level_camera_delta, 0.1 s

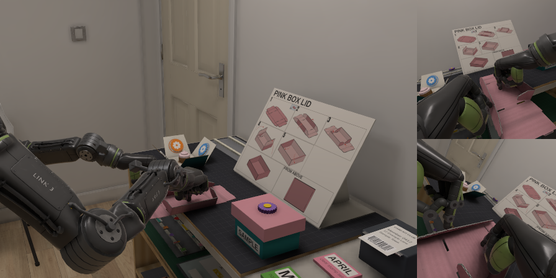R -55 539 1076, 9 93 35, 44 -35 82, 0, tips 21 44 80, 17 47 124, 6 44 75, -10 40 66, -22 39 60. L -147 521 1101, 49 81 -31, -84 34 -43, 0, tips 21 -44 80, 17 -46 124, 6 -43 75, -10 -40 66, -23 -39 59. Base. Camera 1362, 0 32 95, 100 0 0

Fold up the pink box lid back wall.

R499509499498500501500t500500500i499502501m500500500r500500500l500500500 L504505491500500500500t500500500i499498501m500500500r500500500l500500500 B500500500
